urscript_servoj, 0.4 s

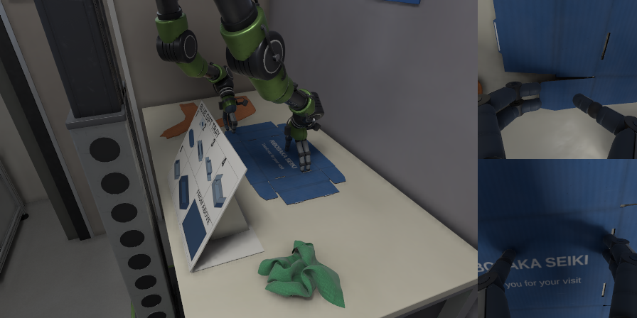R joints -31 23 34 50 -46 88, 466 86 16, 1 0 -100, 1 -100 0, 126, tips 0 -71 145, 12 73 146, -12 74 145. L joints 48 2 62 32 -105 37, 304 359 21, 0 -21 -98, -1 -98 21, 40, tips 0 29 129, 12 -29 131, -12 -28 130. Torso joints 843. Base. Camera -3 -782 625, 24 81 -53, 95 -30 -4
servoj([-0.5477, 0.4085, 0.5912, 0.8737, -0.8014, 1.5410]) # right
rq_move(0) # right
set_thumb([0.000, -0.071, 0.145]) # right
set_index([0.012, 0.073, 0.146]) # right
set_middle([-0.012, 0.074, 0.145]) # right
servoj([0.8432, 0.0287, 1.0828, 0.5614, -1.8321, 0.6518]) # left
rq_move(175) # left
set_thumb([0.000, 0.029, 0.129]) # left
set_index([0.012, -0.029, 0.131]) # left
set_middle([-0.012, -0.028, 0.130]) # left
set_torso([0.843])
set_base([0.000, 0.000, 0.0000])

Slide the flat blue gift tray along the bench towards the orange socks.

servoj([-0.5495, 0.4177, 0.5537, 0.8912, -0.7830, 1.5239]) # right
rq_move(5) # right
set_index([0.012, 0.070, 0.147]) # right
set_middle([-0.012, 0.069, 0.147]) # right
servoj([0.8029, -0.0323, 1.2079, 0.5474, -1.8245, 0.7078]) # left
rq_move(182) # left
set_thumb([0.000, 0.028, 0.129]) # left
set_index([0.012, -0.021, 0.129]) # left
set_middle([-0.012, -0.027, 0.130]) # left
set_base([0.000, 0.000, 0.0001])
